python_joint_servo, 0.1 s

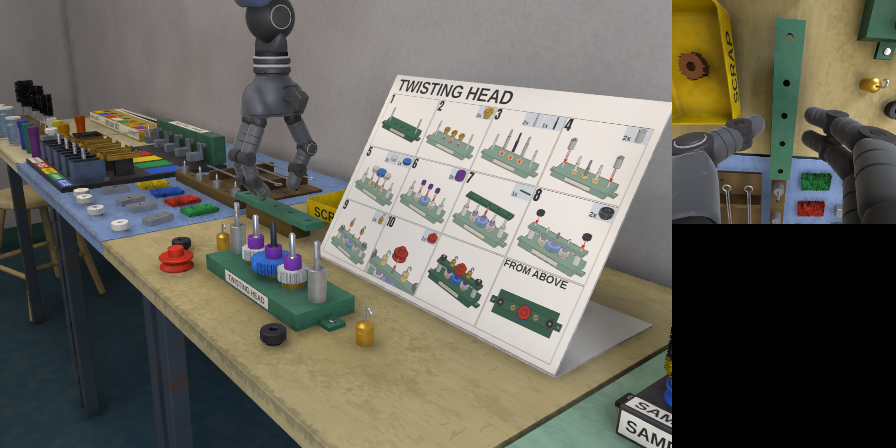R joints 119 -9 -115 85 -63 31 -3, 713 270 80, 0 -1 -100, -99 -14 0, 44, tips 0 -34 176, 15 33 178, -15 33 178. Torso joints 466. Base. Camera 316 -657 334, 46 83 -31, 88 -48 0
arm.servo_j([2.078, -0.148, -2.007, 1.488, -1.108, 0.533, -0.058])
arm.gripper.move(0.044)
arm.move_thumb(0.000, -0.034, 0.176)
arm.move_index(0.015, 0.033, 0.178)
arm.move_middle(-0.015, 0.033, 0.178)
torso.move(0.466)
base.move(0.000, 0.000, 0.000)

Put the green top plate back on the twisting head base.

arm.servo_j([2.068, -0.148, -2.010, 1.490, -1.104, 0.522, -0.055])
arm.move_index(0.015, 0.033, 0.177)
base.move(0.000, 0.000, -0.001)
